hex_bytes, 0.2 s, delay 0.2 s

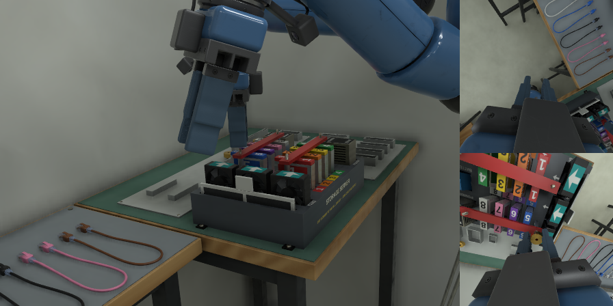R 2 210 784, 0 100 0, -9 0 -100, 25. L -40 114 439, -33 94 -10, -29 1 96, 25. Base. Camera 352, -2 29 96, 100 7 0

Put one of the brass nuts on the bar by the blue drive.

8027FD810800800800CCD800800800800800800BC6800800800
